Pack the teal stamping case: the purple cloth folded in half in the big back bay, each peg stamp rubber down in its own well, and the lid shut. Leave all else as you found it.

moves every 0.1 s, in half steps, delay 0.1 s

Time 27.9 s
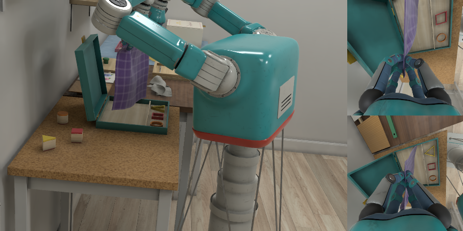C519 R481591709475597508542518411001t500493625i507500628m500507628r495500627e536560760 L468592669476597508588518545002t500507625i511500625m500491625r495500627e460554597

hold
hold
hold
hold
hold
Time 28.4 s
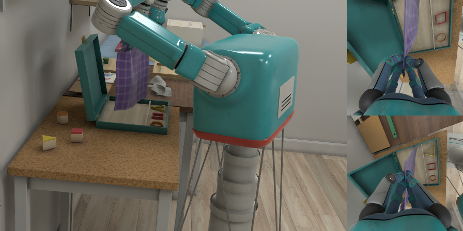C519 R481591709475597508542518411001t500493625i507500628m500507628r495500627e536560760 L468592669476597508588518545002t500507625i511500625m500491625r495500627e460554597

hold
hold
hold
hold
R504498493499494496500 L515498492499492496500
R506498487498486493500 L527500485498486493500
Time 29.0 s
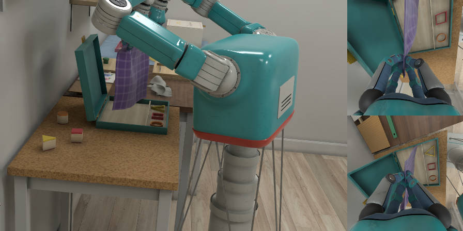C519 R481591709476597508542518411001t500493625i507500628m500507628r495500627e535560760 L468592669476597508587518545002t500507625i511500625m500491625r495500627e460554597

R506500485498480491500 L533500478498482491500
R507500483499478489500 L536500477499480489500
R507502483499480489500e494494490 L538500477499478489500
R507502483499480489500e499484489 L538502477499478489500
R506502485499478489500e496492491 L535502479499480489500
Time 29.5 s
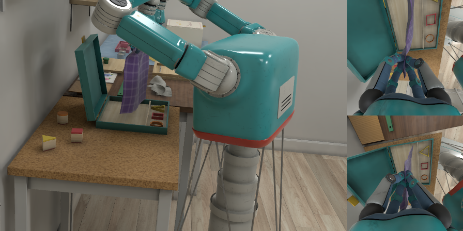C519 R483592705484599503559512420000t500493625i507500628m500507628r494500627e534559757 L477593664484599503579511561002t500507625i511500625m500491625r495500627e460553595

R504506487499480487500e491502489 L528506483497480487500
R499518489498486485500 L517518484498486485500
R493530490498492485500 L508530488498492485500
R479538492499496487500 L488536492499496487500
R466536497501498490500 L468536497501498490500
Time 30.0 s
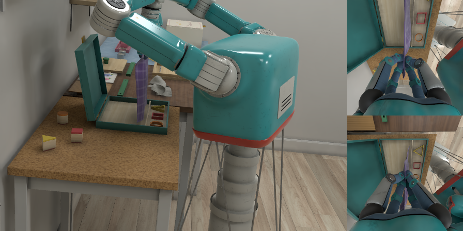C519 R482597702496600500570502429000t500494625i507500628m500507628r494500627e529563753 L482598659496600500571503570002t500507625i511500625m500491625r495500627e458557592

R454532500 L454532500
R448526500 L448526500
R448524500 L448524500
R451528499 L451526499500500500500
R452534499 L452532499
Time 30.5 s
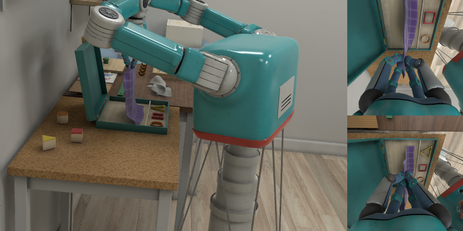C519 R467607702500600500571500429000t500494625i507500628m500507628r494500627e523568745 L468608659500600500571500571002t500507625i511500625m500491625r495500627e456565589

R456536500 L454538500
R459538499 L457540498
R461540497 L461540499
R465536499 L465536499
R473530501 L473530501
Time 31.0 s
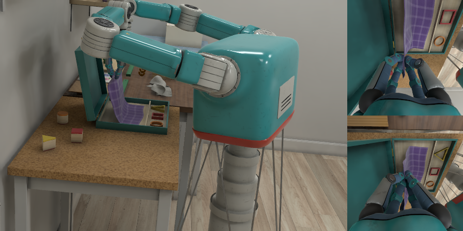C519 R457617702500600500571500429000t500494625i507500628m500507628r494500627e518574737 L457618659500600500571500571002t500507625i511500625m500491625r495500627e454572587

R485516500 L485516500
hold
hold
hold
hold
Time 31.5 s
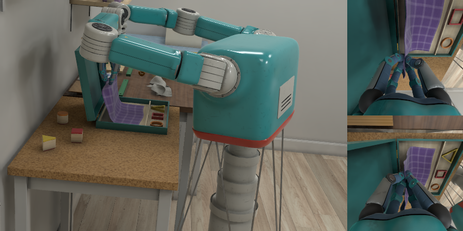C519 R454620702500600500571500429000t500494625i507500628m500507628r494500627e517576736 L454622659500600500571500571002t500507625i511500625m500491625r495500627e454573587

hold
hold
R504516499 L504518499e499504496
R506538500 L506538500
R506550500 L506550500
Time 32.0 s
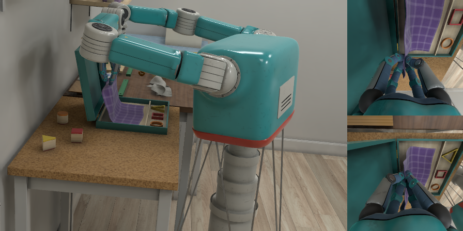C519 R454623702500600500571500429000t500494625i507500628m500507628r494500627e517578737 L454624659500600500571500571002t500507625i511500625m500491625r495500627e453574587

R509548498e504520514 L508550500
R515548498499500502500 L515550500499500502500
R521544500499500504500 L519546499501500504500
R529542500500500508500 L527542499500500508500
R535538500501500511500 L534538499501500513500
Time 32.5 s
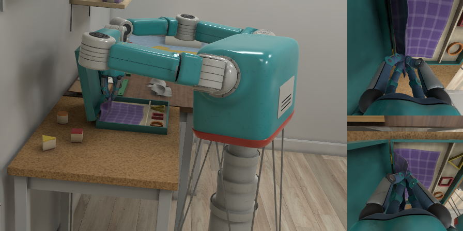C519 R458637702498600500570502429000t500494625i507500628m500507628r494500627e519584743 L458638659498600500571501571002t500507625i511500625m500491625r495500627e452581588

R540534499499500512500 L539534501501500513500
R540528499499500512500 L540530499501500513500
R540524499499500510500 L538526498499500510500
R538522498500500508500 L535522500499500510500
R535520500500500508500 L534520499499500510500
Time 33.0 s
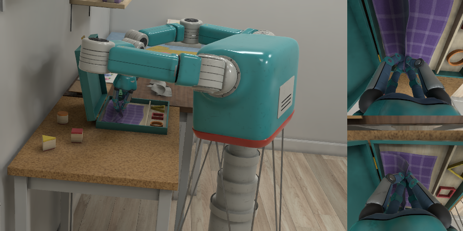C519 R468647702486599500570510429000t500494625i508500628m500507628r494500627e525588754 L468648659486599500570510570002t500507625i511500625m500491625r495500627e452584592

R534520499500500508500 L534520499500500508500
R534520499500500508500 L534520499500500508500
R532518498500500508500 L529518500500500508500
R519508499 L517510499
R506500500 L506500500
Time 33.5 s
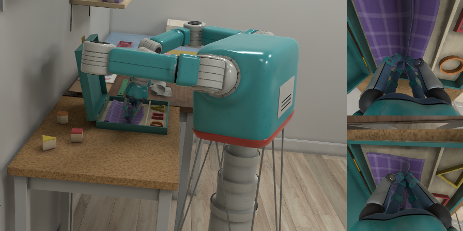C519 R476652702480598500569514429000t500494625i508500628m500507628r494500627e529591759 L475653659480598500570515570002t500507625i511500625m500491625r495500627e453587597

hold
hold
hold
hold
Rt500510494i479500490m500479490r518500491 Lt500488493i483500490m500516490r517500490
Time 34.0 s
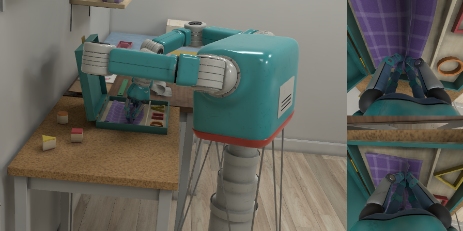C519 R476652702480598500569514429000t500494625i508500628m500507628r494500627e529591760 L476653659480598500570515570002t500507625i511500625m500491625r495500627e453587597

Rt500497497i495500496m500496496r502500496 Lt500502497i497500495m500502495r501500496
Rt500484499i515500497m500515497r483500497 Lt500516499i512500498m500486498r483500497
Rt500481500i522500497m500522497r478500497 L502498499t500520499i517500498m500480498r477500496
Rt500478500i528500496m500527496r472500496 Lt500521499i519500500m500479499r474500496
Rt500488499i516500496m500516496r483500497 Lt500511499i512500500m500487500r484500498
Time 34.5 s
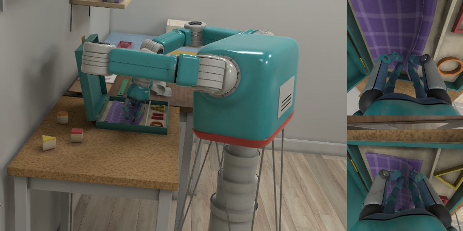C519 R476652702480598500569514429027t500479624i519500626m500519626r482500625e529591759 L476653659480598500570515570029t500522624i521500623m500479623r481500624e453587597

Rt500495499i506500497m500506497r493500498 Li505500500m500495500r493500500
Ri500500499m500500499
hold
hold
hold
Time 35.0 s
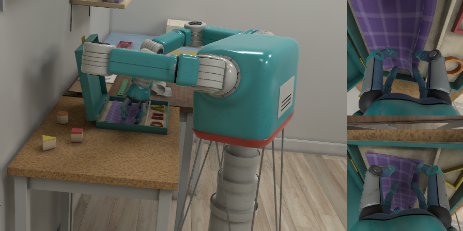C519 R476652702480598500569514429046t500470623i530500623m500530623r470500623e529591759 L476653659480598500570515570045t500529623i529500623m500471623r470500623e453587597

R504496499 L504496499
R506496500 L506496500
R508494500 L508494500
R513494499 L513492499
R515492500 L515492500
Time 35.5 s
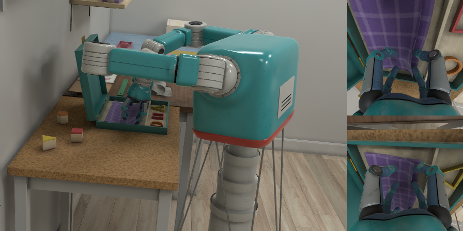C519 R477651702480598500569514429046t500470623i529500623m500530623r470500623e529591760 L477653659480598500570515570045t500529623i529500623m500471623r470500623e453587598

R515490500 L515490500
R516486500e506486508 L517488499
R517484499 L517484499
R517480499 L519480499
R517474499 L517474499
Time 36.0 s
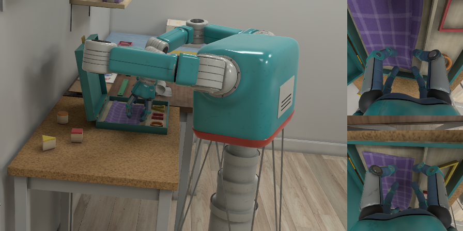C519 R481649702479598500569514429046t500470623i529500623m500530623r470500623e531588762 L481650659480598500570515570045t500529623i529500623m500471623r470500623e453585600

R515466500 L513468499
R511462499 L509460498
R506458500 L508456500
R504464499 L506464500
hold
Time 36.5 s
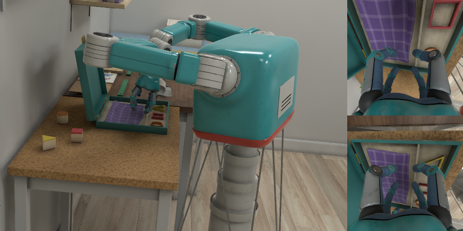C519 R483640702479598500569515429046t500470623i529500623m500530623r470500623e532583763 L484641660480598500570515570045t500529623i529500623m500471623r470500623e454580600

R502494499
hold
hold
R500492506499512498500 L488496484500506500500t500505500i505500500m500495500r495500500
R500488515493524494500 L470494467499512498500e494488446
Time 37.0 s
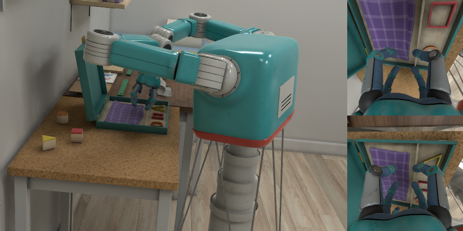C519 R484639702480598500568514428046t500470623i529500623m500530623r470500623e532582763 L483640659480598500570515570045t500529623i529500623m500471623r470500623e453579598

R502484521489538489500 L449492446498520493500r496500500
R504480530485550486500 L432490431498528491500
R503478534485556486500 L420488415497532489500
R503476534484558483500 L414486407497534489500
R505476535484558483500e520492518 L410486406497536489500
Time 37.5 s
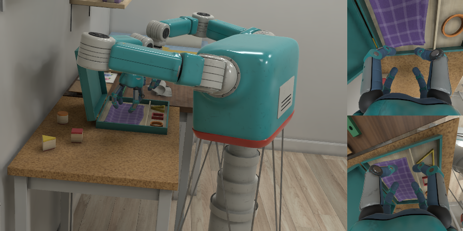C519 R484634709490599494533498406046t500470623i529500623m500530623r470500623e536582768 L466638642487599502585510552054t500534623i534500623m500466623r466500623e456577567

R504476537484558483500e525488522 L409488408495538488500
R504476537484558483500 L412488407495538488500
R503478534484558483500 L415490410496536491500
R503478534484558483500 L426504423498532493500
R503478534484558483500 L445520443498526493500
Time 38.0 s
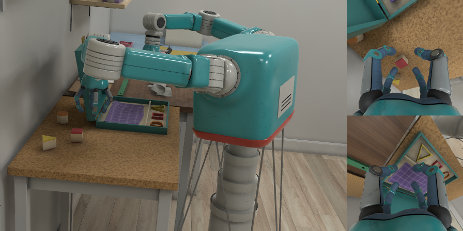C519 R485628718499598481477482404046t500470623i529500623m500530623r470500623e543581773 L442636617497600501598502521054t500534623i534500623m500466623r466500623e465576546

R502482532484558483500 L471534469
R500482531484558483500 L491538489498504499500
R498480529485558481500 L500524500
R498482529483556479500 L502506501
R498484529484554475500e512494508
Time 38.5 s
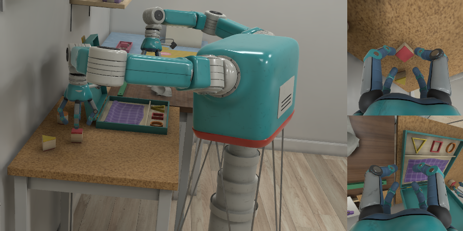C519 R485623727501593464424477439046t500470623i529500623m500530623r470500623e549581778 L437644611500600500599500513055t500534623i534500623m500466623r466500623e465579545

R496484528483552472500 Le499494504
R493482525483552470500
R493486525483552470500
R494488523483552470500 L502498501
R494486523483554470500
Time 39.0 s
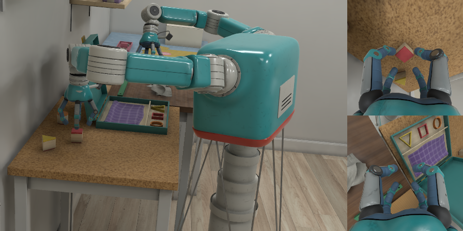C519 R483620734504586449402493480046t500470623i529500623m500530623r470500623e551581779 L437644611500600500599500513055t500534623i534500623m500466623r466500623e465578545

R494486523483554470500
R492488523483552470500
R492488521483552470500
R492488521483552470500
R492488521485548473500e512498508
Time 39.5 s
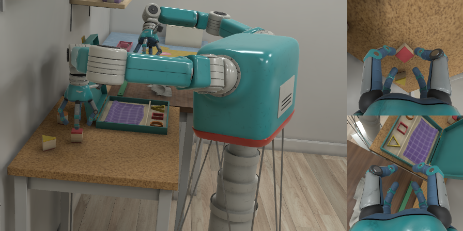C519 R481617739498576435407522528046t500470623i529500623m500530623r470500623e554582781 L437644611500600500599500513055t500534623i534500623m500466623r466500623e465578546

R493490517486540477500e515494506 Le499500502
R495492511490530485500
R500492506494518490500
R501498502497508495500
hold
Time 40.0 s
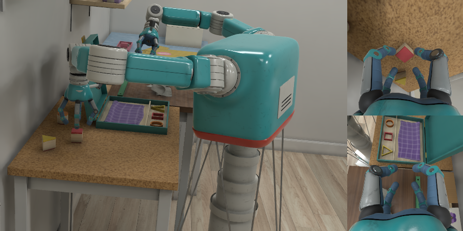C519 R479615743491570429423540550046t500470623i529500623m500530623r470500623e556581782 L437644611500600500599500513055t500534623i534500623m500466623r466500623e465578546

hold
hold
L500516500500502500500
L498534499
L500540500
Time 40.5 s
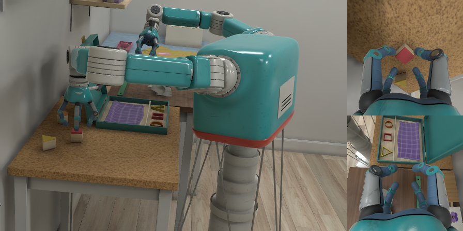C519 R479615743490570429423540550046t500470623i529500623m500530623r470500623e556581782 L437648611500600500599500512055t500534623i534500623m500466623r466500623e464580546

L502532499
L502518499
hold
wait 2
Lt500492500i492500500m500508500r508500500
Lt500488500i489500500m500511500r512500500
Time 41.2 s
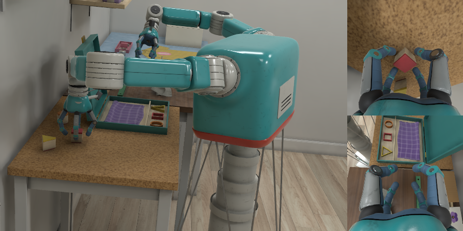C519 R479615743490570429423540550046t500470623i529500623m500530623r470500623e556581782 L437653611500600500599500512054t500534623i534500623m500466623r466500623e464582546

Lt500488500i489500500m500511500r512500500
Lt500494500i492500500m500508500
Lt500492497i489500496m500511496r512500496
Lt500482491i475500487m500525487r525500487
Lt500473484i464500476m500536476r535500475
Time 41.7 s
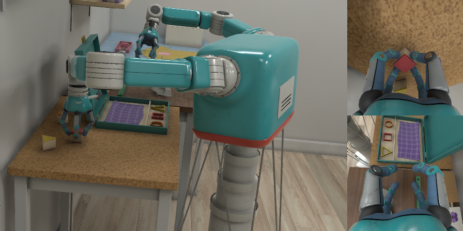C519 R479615743490570429423540550046t500470623i529500623m500530623r470500623e556581782 L437653611500600500599500512030t500521623i522500622m500478622r479500623e464582546

Lt500474483i464500475m500536475r535500474
Lt500475484i465500476m500535476r535500475
Lr534500476
Lt500476485i466500477m500534477
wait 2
L502472501
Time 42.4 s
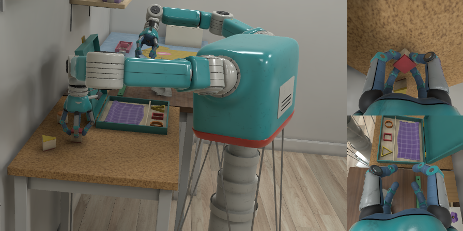C519 R479615743490570429423540550046t500470623i529500623m500530623r470500623e556581782 L437653611500600500599500512027t500520622i521500622m500479622r480500622e464582546

L502444501
L503426503
L512424510
L534440534500502500500
R502498499 L559464562500504500500
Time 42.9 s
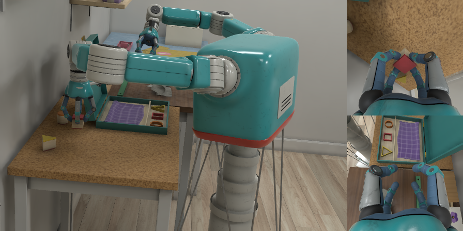C519 R479615743490570429423540550046t500470623i529500623m500530623r470500623e556581782 L440637615500600500599500511027t500520622i521500622m500479622r480500622e464576547

L578482586500506500500e470496556
L586494595e465500573
L590498600500504500500e463502594
L590498600500506500500
L588496600500506500500
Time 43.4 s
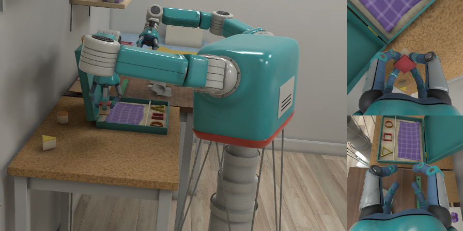C519 R479615743490570429423540550046t500470623i529500623m500530623r470500623e556581782 L460635638500600500600500507027t500520622i521500622m500479622r480500622e455576568

L591498598500504500500
L591498598500504500500
L588496600502506501500
L588496600e516494627
L588500595501504498500
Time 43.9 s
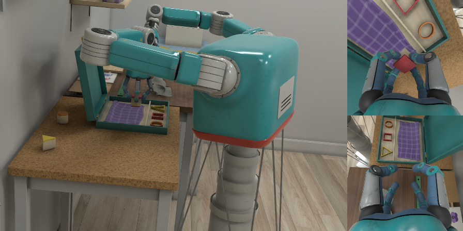C519 R479615743490570429423540550046t500470623i529500623m500530623r470500623e557581782 L484635665500600500600500502027t500520622i521500622m500479622r480500622e454577603

L574516579501504498500
L555534557500504500500
L527540528r533500477
L510540509
L502526501
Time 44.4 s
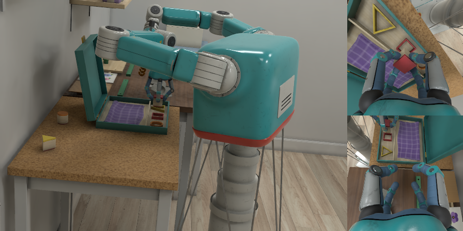C519 R479615743490570429423540550046t500470623i529500623m500530623r470500623e556581782 L498642680500600499600500499027t500520622i521500622m500479622r480500622e460582620

L501508498
L501498498502500501500
hold
hold
hold
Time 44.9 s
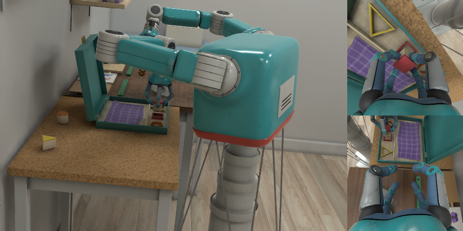C519 R479615743490570429423540550046t500470623i529500623m500530623r470500623e556581782 L498645680500600500600500500027t500520622i521500622m500479622r480500622e459583620

L503500497
L505504495
L505508495
L503508497
L503508497
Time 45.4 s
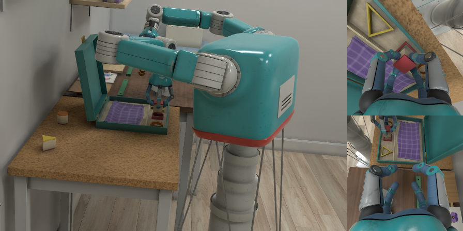C519 R479615743490570429423540550046t500470623i529500623m500530623r470500623e556581782 L499647680500600500600500500027t500520622i521500622m500479622r480500622e459584619

L502508499
L502508499
L501508498
L501508498
L500508500
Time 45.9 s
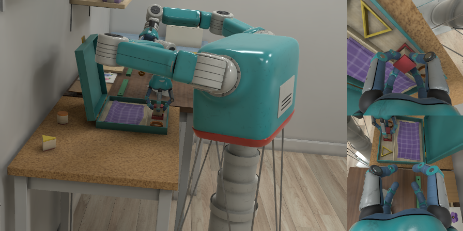C519 R479615743490570429423540550046t500470623i529500623m500530623r470500623e556581782 L499649679500600500600500500027t500520622i521500622m500479622r480500622e459585619

L502508501
L500508500
L501510498
hold
L501498498
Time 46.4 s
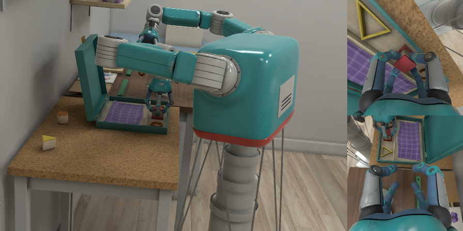C519 R479615743490570429423540550046t500470623i529500623m500530623r470500623e556581782 L499652679500600500600500499027t500520622i521500622m500479622r480500622e459587620

hold
hold
hold
hold
hold
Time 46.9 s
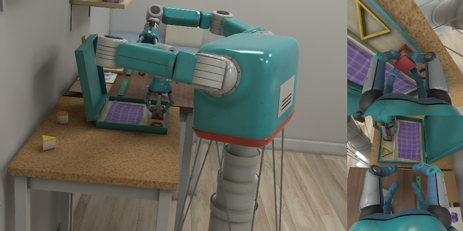C519 R479615743490570429423540550046t500470623i529500623m500530623r470500623e556581782 L499652679500600500600500500027t500520622i521500622m500479622r480500622e459587620

Lt500480489i471500483m500529483r528500483
Lt500492496i488500495m500512495r512500495
Lt500501500i501500500m500499500r499500500
Lt500502500i502500500m500498500r498500500
Lt500503500i503500500m500497500r497500500
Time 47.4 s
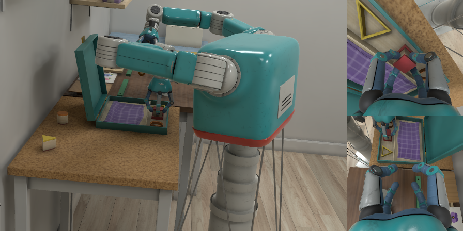C519 R479615743490570429423540550046t500470623i529500623m500530623r470500623e556581782 L499652679500600500600500500030t500522622i523500622m500477622r478500622e459586620

Lt500503500i503500500m500497500r497500500
Lt500506500i506500500m500494500r494500500
Lt500506501m500495501r494500501
Li504500501m500496501r495500501
hold
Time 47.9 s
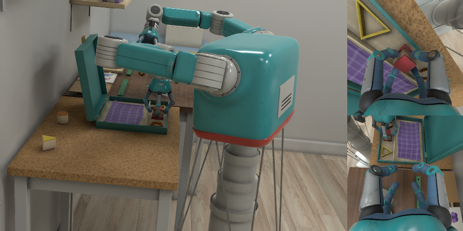C519 R479615743490570429423540550046t500470623i529500623m500530623r470500623e556581782 L498652679500600500600500500043t500528623i529500622m500472623r472500623e459587620

Lr498500500
Lm500499500
hold
hold
L502474499t500505500i504500500m500495500r496500500
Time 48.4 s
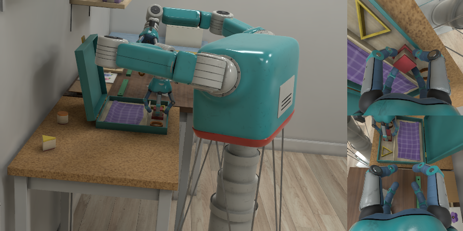C519 R479615743490570429423540550046t500470623i529500623m500530623r470500623e556581782 L498652679500600500600500499045t500529623i530500623m500470623r470500623e459587620

L502450499
L499440496m500496500
L493440490r498500500
L474452468
L451466445
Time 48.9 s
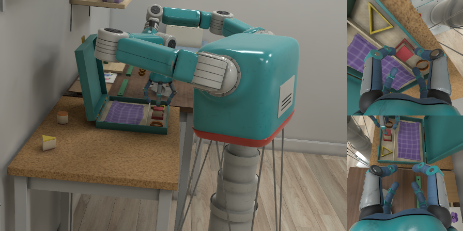C519 R479615743490570429423540550046t500470623i529500623m500530623r470500623e556581782 L496638676500600500600500499055t500534623i534500623m500466623r466500623e458579615

L430482422500498500500
L418492408
L415494403498498499500
L413494401498498499500
L413496401e506494375
